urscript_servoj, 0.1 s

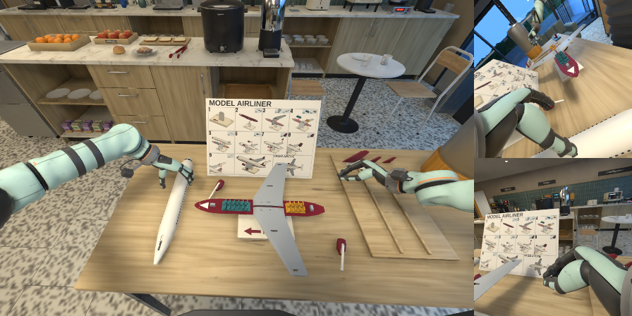R joints 58 89 -88 104 35 9 108, 487 -314 171, 13 76 -64, 98 -17 0, 0, tips 12 35 104, 19 42 105, 4 41 105. L joints 59 54 -63 76 133 -71 -38, 506 195 110, -11 -3 -99, -18 98 0, 72, tips 13 3 105, 18 -81 105, 4 -82 105. Torso joints 320. Base. Head 0 42. Camera 105 -1 633, 70 0 -71, 0 -100 0
servoj([1.0172, 1.5594, -1.5282, 1.8173, 0.6024, 0.1589, 1.8859]) # right
rq_move(255) # right
set_thumb([0.012, 0.035, 0.104]) # right
set_index([0.019, 0.042, 0.105]) # right
set_middle([0.004, 0.041, 0.105]) # right
servoj([1.0342, 0.9395, -1.1059, 1.3270, 2.3132, -1.2307, -0.6655]) # left
rq_move(27) # left
set_thumb([0.013, 0.003, 0.105]) # left
set_index([0.018, -0.081, 0.105]) # left
set_middle([0.004, -0.082, 0.105]) # left
set_torso([0.320])
set_base([0.000, 0.000, 0.0000])
set_head([-0.0003, 0.7332])

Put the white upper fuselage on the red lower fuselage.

set_thumb([0.012, 0.037, 0.103]) # right
set_index([0.018, 0.040, 0.104]) # right
set_middle([0.004, 0.040, 0.104]) # right
servoj([1.0096, 0.9028, -1.1000, 1.2224, 2.3494, -1.2909, -0.8792]) # left
set_index([0.018, -0.082, 0.105]) # left
